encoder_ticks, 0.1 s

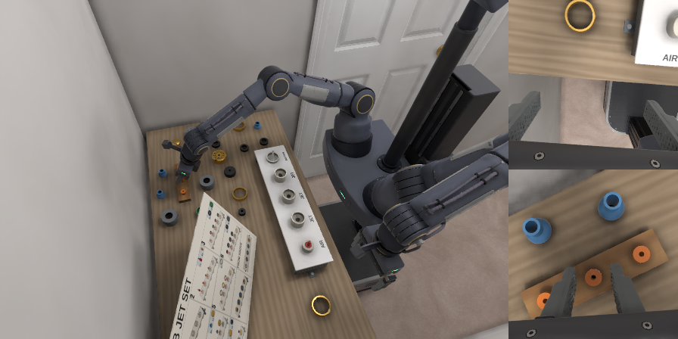R joints -7 69 -2 48 -39 48 47, 741 -170 869, 39 -16 -91, -36 -93 0, 35. L joints -4 -12 -24 125 -26 57 -9, 282 358 1007, 9 0 -100, 0 -100 0, 110. Torso joints 515. Base. Camera 648 570 1812, -16 -59 -79, -97 25 0
1970,2834,2024,2592,1600,2589,2578,35,2007,1909,1775,3473,1747,2691,1950,110,515,0,0,2048

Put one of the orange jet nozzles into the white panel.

1971,2846,2020,2586,1600,2585,2584,0,2007,1909,1775,3473,1747,2691,1951,110,515,0,0,2048
